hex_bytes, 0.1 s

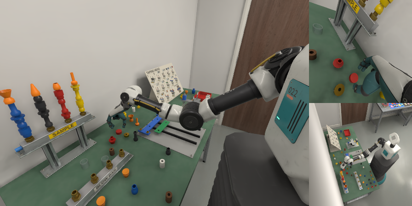R -214 464 647, 1 100 0, -100 1 4, 48, tips 15 15 124, 24 78 125, 6 78 125, -10 40 67, -21 39 60. Base. Camera 510, -1 44 90, 100 1 0

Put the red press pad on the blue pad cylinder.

8047F985F80080080080B800800800800800800800800800800800800800800800800800800
